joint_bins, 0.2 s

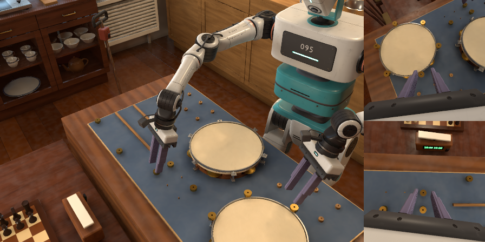R joints 92 11 -108 36 -85 70 -137, 705 -199 54, 26 -8 -96, -28 -96 0, 44. L joints 106 58 -108 106 -90 61 -161, 537 238 116, 35 -20 -91, -50 -86 0, 44. Torso joints 384. Base. Camera 1224 536 953, -52 -58 -62, -72 69 -5

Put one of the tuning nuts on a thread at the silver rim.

127 128 128 127 128 128 127 87 128 128 128 128 128 128 128 88 128 128 128 128
